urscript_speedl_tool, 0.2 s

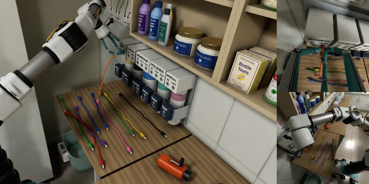R -68 509 1206, 59 78 20, 20 11 -97, 8, tips 0 -12 197, 8 7 198, 2 9 194. Base. Camera 780, 4 54 84, 100 -8 0

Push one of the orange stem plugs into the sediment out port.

speedl(in_tool([0.000, 0.000, -0.002, 0.00, 0.00, 0.00]), a=5)
rq_move(179)
set_thumb([0.000, -0.016, 0.010])
set_index([0.022, 0.012, 0.021])
set_middle([-0.009, 0.024, 0.019])
set_base([0.000, 0.000, 0.00])
